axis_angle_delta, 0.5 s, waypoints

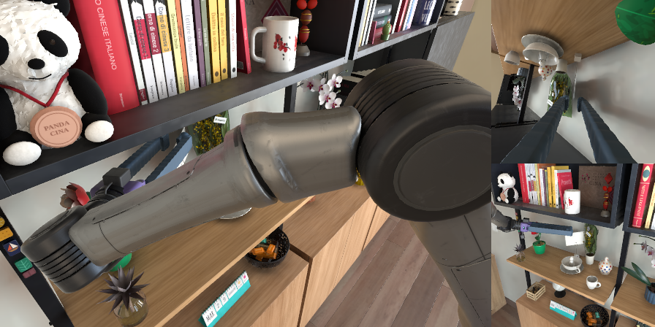R 827 167 211, 62 -77 -16, 78 63 0, 30. Camera 223 504 586, 59 -59 -55, -71 -71 0

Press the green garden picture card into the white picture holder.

position: -4.0 3.3 2.0; rotation: -0.80 0.58 -0.18 0.5
